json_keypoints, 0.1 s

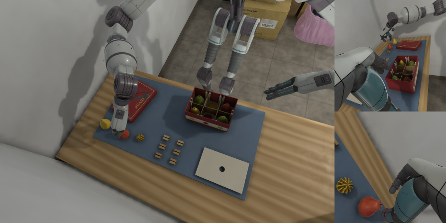R 845 -170 130, 19 -37 -91, 92 40 3, 25, tips 21 26 153, 22 89 155, 8 54 93. L 385 401 274, -9 -33 -94, -72 68 -17, 119, tips 21 14 152, 30 -130 154, 6 -130 154. Base. Camera 929 300 965, -30 -34 -89, -55 83 -13
{"right": {"points": [821.9, -125.9, 239.5, 823.9, -179.0, 129.6, 865.1, -160.9, 130.8], "thumb": [20.8, 26.5, 153.4], "index": [22.2, 89.5, 154.7], "middle": [8.5, 54.4, 92.5]}, "left": {"points": [395.8, 441.0, 386.8, 335.2, 448.0, 262.2, 434.9, 354.1, 286.0], "thumb": [21.4, 13.6, 151.9], "index": [29.9, -129.7, 153.6], "middle": [5.8, -130.2, 154.5]}, "base": [0.0, 0.0, 0.000]}

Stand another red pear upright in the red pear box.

{"right": {"points": [821.5, -126.0, 236.2, 825.2, -179.3, 126.4, 866.4, -161.0, 128.2], "thumb": [21.0, 26.4, 153.4], "index": [21.9, 89.4, 154.6], "middle": [8.1, 54.6, 92.2]}, "left": {"points": [395.4, 441.2, 386.8, 334.9, 448.1, 262.2, 434.6, 354.3, 286.1], "thumb": [21.3, 13.5, 151.9], "index": [29.9, -129.5, 153.6], "middle": [5.8, -130.0, 154.5]}, "base": [0.0, -0.1, 0.000]}
